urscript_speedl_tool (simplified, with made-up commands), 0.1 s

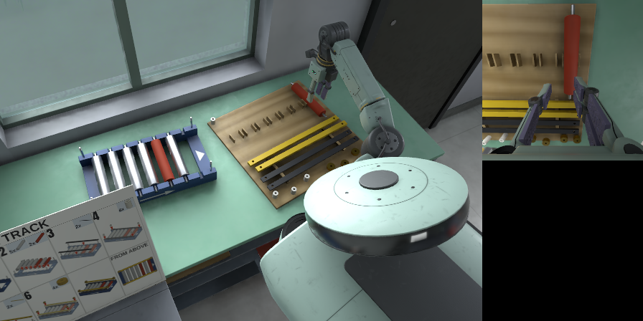R 309 986 989, -1 100 0, 83 1 56, 39. Base. Camera 1083, 4 81 58, 100 -5 0

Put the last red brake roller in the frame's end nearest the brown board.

speedl(in_tool([-0.005, 0.045, 0.071, 0.00, 0.00, 0.00]), a=5)
rq_move(172)
set_base([0.000, 0.000, 0.00])
